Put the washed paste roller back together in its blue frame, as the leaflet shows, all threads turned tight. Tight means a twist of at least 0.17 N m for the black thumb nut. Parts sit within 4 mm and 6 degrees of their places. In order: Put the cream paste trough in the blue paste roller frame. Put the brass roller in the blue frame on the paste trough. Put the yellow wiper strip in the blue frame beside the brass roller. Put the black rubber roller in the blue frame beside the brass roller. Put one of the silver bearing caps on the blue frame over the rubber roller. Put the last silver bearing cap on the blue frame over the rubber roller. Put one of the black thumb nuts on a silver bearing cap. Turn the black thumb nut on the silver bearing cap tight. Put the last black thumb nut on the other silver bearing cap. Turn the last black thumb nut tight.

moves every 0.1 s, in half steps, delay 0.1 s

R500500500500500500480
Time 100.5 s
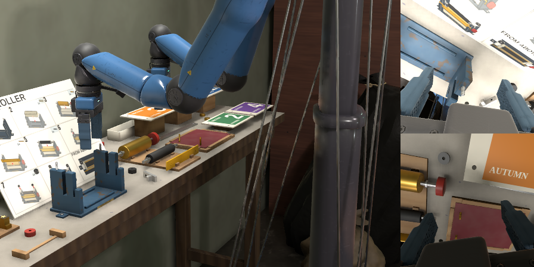C516 R468623774500600500512500599094e524588723 L427623664500600500512500599094e493579622

R496494502501510502500 L505494491500496500500
R490486502503524505500 L510482475501488502500
R476478505503546507500 L517472452503478505500
R464472508503568507500 L527462425505466511500
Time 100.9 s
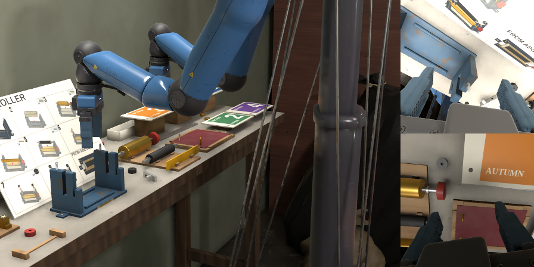C516 R466621775497600501525500597074e524588723 L429620661499600500505500600094e494580620

R455472512502582504500 L533464407507460514500
R449480513496586502500 L535472400508458516500
R446488512494586501500 L535482397505458515500
R446494512494586496500 L536492394499458512500
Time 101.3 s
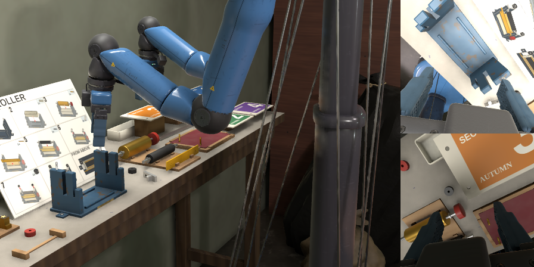C516 R455616777497600503577501564074e517584727 L436613640487599504476493597094e507588609

R444500513494588496500 L540500393497458508500
R442504514497588499500 L539506391495458504500
R444508513500588500500 L541508390494464501500
R446510512500586500500 L544510391493472499500
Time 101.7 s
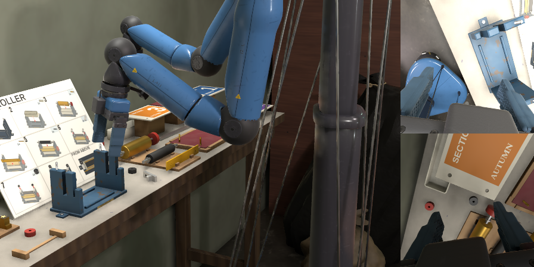C516 R443616780500600500600500502074e506578733 L445613617481598497447492585094e523592599

R456510510500572500500 L545510393495484498500
R468506508501550502500 L543510394496494495500
R482504504501530502500 L543512394495498494500
L545510393497498493500
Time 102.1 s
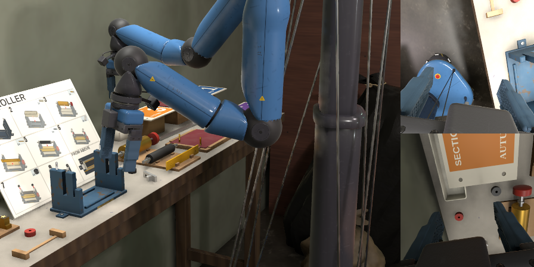C516 R434618782500600500590500456074e499572736 L455615593484598493439496579094e535592596

R500500500 L545508393498498492500
L545508393
L543506394498500496500
L543506394
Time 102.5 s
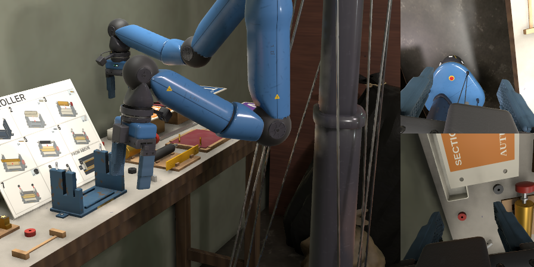C516 R434619782500600500588500453074e498571737 L465617570488599493438498578094e540592598

L541504394
L541504394
L536504412
L526504437
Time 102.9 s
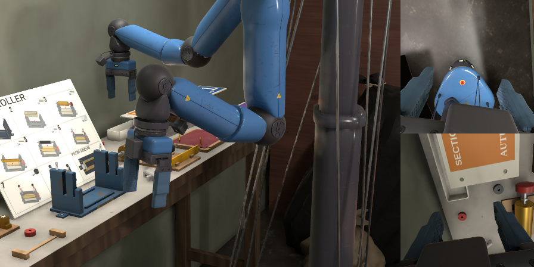C516 R434619782500600500589500454074e498571737 L474618548489599493438499578094e537592599

L514504465
hold
L501498497
hold
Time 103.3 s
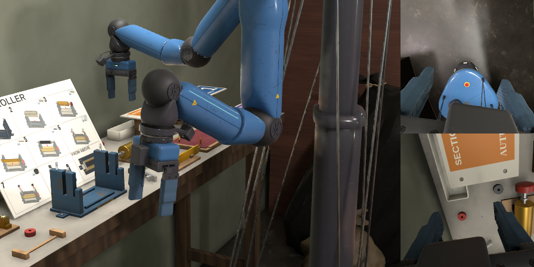C516 R434619782500600500589500454074e498572737 L477619542489599492438499578094e535592598

hold
R500504500 L500506500
R500516500e500518500 L500518500e501518502
R500528500e500532500 L502528499e500532500
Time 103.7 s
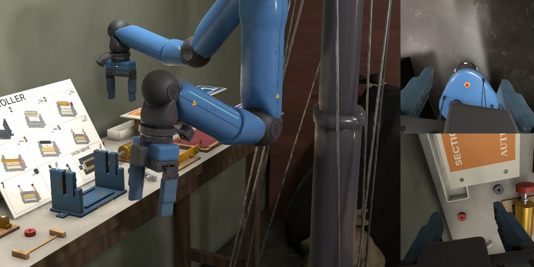C516 R434619782500600500589500454074e498572737 L477619542489599492438500578094e535592598

R500528500e500532500 L500528500e499532498
R500514500e500518500 L499514498e500518500
L500504500
hold
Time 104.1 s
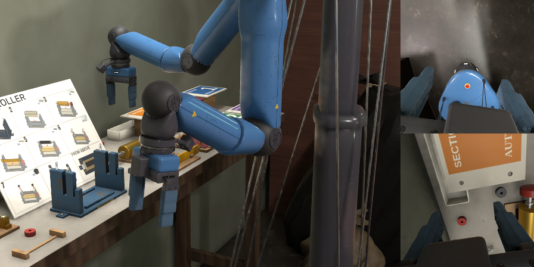C516 R433624783500600500589500454074e498577737 L476624541489599492438500578094e535598598

hold
hold
R486516507
R473530513
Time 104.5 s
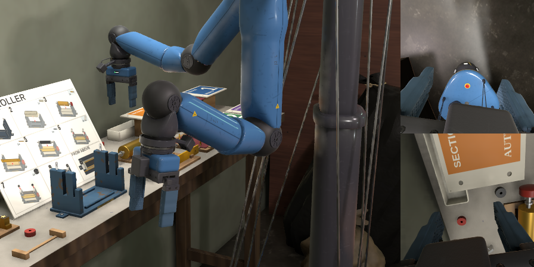C516 R433625783500600500589500454074e498577736 L477624542489599492438500578094e535598598

R470534516
R473530517
R483518510
R495504503
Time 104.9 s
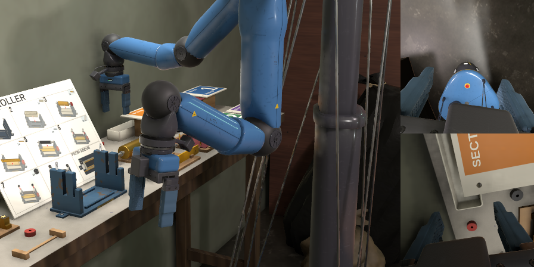C516 R427632786501600500589499453074e493572740 L476624542489599492438500578094e535598598

hold
hold
hold
hold
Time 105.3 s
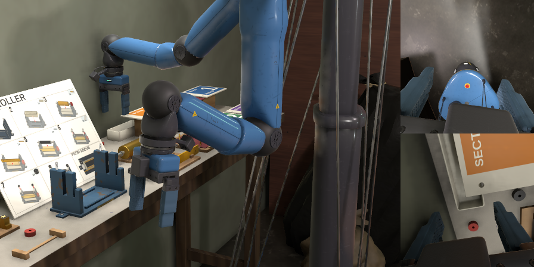C516 R427632786500600500589500454074e492571740 L477624542489599492438500578094e535598598

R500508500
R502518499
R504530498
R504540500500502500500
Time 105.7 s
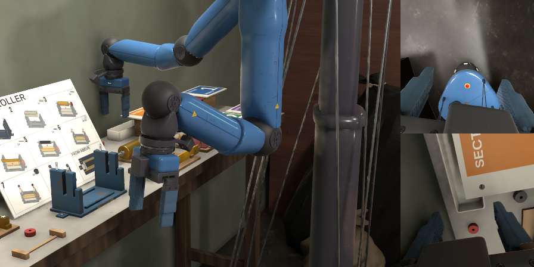C516 R427635786500600500589500454074e492571740 L477624542489599492438500578094e535598598

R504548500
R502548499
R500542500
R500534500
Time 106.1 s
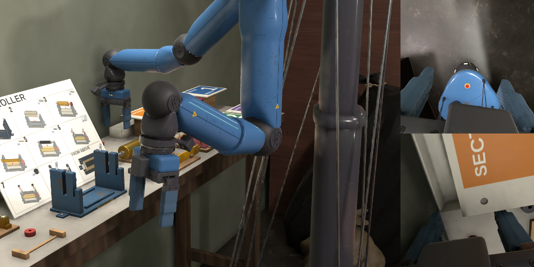C516 R428645786500600500588499453074e492570741 L477624542489599492438500578094e535598598

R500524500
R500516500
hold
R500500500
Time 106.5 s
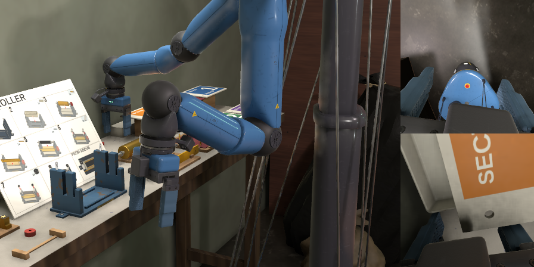C516 R428650786500600500588500453074e490568742 L477624542489599492438500578094e535598598

hold
hold
R499488498500498500460
R497474495500496500460
R496454491500494500460
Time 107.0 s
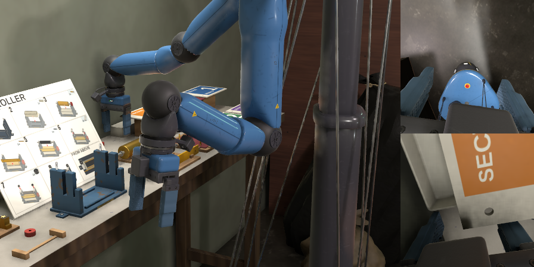C516 R427648786500600500589500454074e490569741 L477624542489599492438500578094e535598598

R494442487500490500500
R492442493503476501500
R494452496503460501460
R495466504503440501469
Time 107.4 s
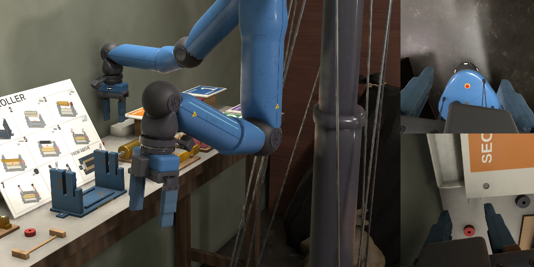C516 R426637784499600501594501467041e493572739 L477624542489599492438500578094e535598598

R496478511504426500500
R500490518504420500500
R501496522505418502500
R503500521505420502500
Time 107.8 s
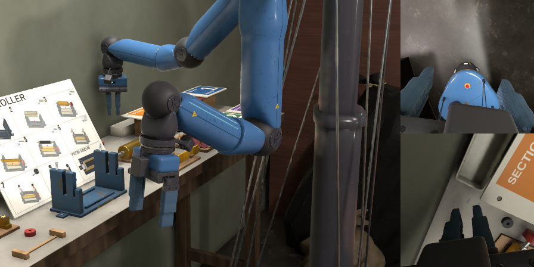C516 R425633787497600504597502523018e493572739 L477624542489599492438500578094e535598598

R504502522507420501500
R504504522507420501500
R503504521505424502500
R503502516503440501500
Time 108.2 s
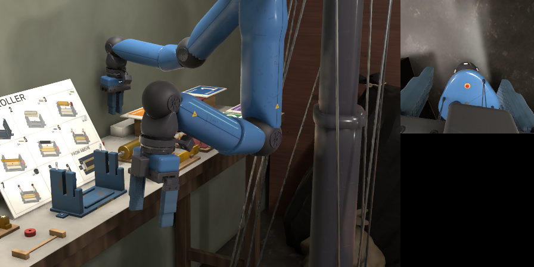C516 R426633791493600505566501575018e494573740 L477624542489599492438500578094e535598598

R503500512503462501500
R501500506503482501500
hold
hold
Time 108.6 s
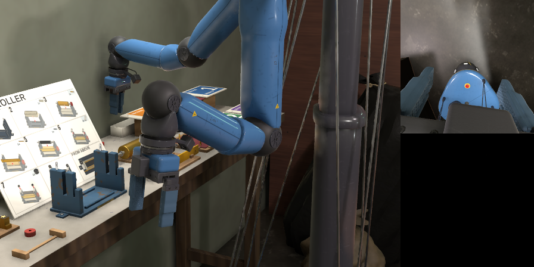C516 R426634794491599505546500589018e495572742 L477624542489599492438500578094e535598598

R496504497500500500500
R496512497
R496524500
R496536500
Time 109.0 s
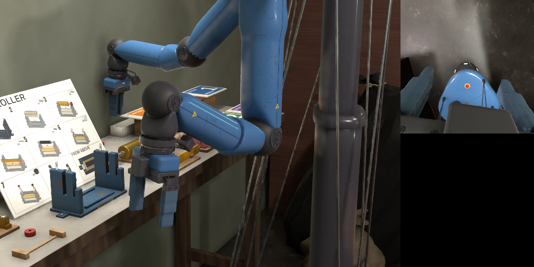C516 R426636793491599505546500589018e495572742 L477624542489599492438500578094e535598598

R496542500
R496544500
R496540502
R497532504
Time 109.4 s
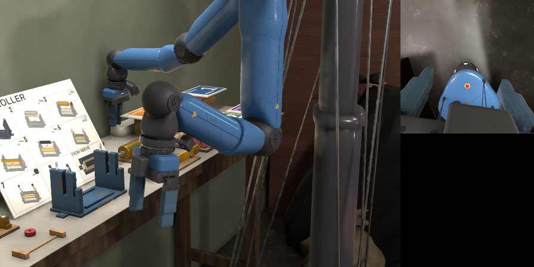C516 R425645793491599505546500589018e493570743 L477624542489599492438500578094e535598598

R498524501
R498516501
hold
hold
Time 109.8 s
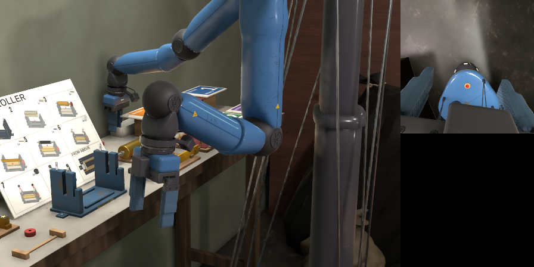C516 R425650793490599505546500589018e491567744 L477624541489599492438500578094e535598598

hold
R500500500499500498482
hold
hold
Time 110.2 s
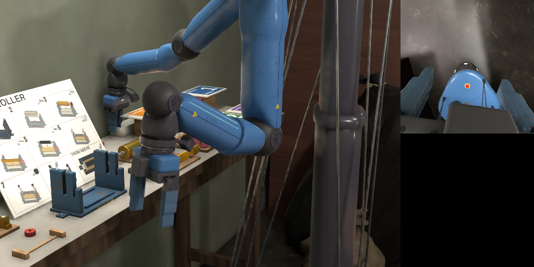C516 R425650794490599505546500589018e491567744 L477624541489599492438500578094e535598598

hold
hold
hold
R498496501
R498490501
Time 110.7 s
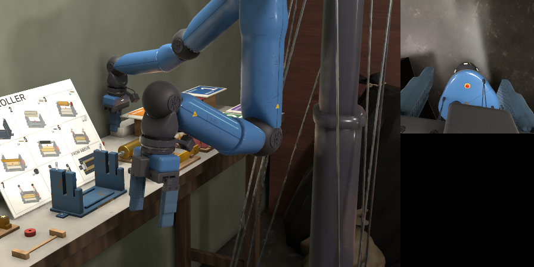C516 R425650794490599505546500589002e491567744 L477624542489599492438500578094e535598598

R496482497
R495472494
R487470482
R478478464
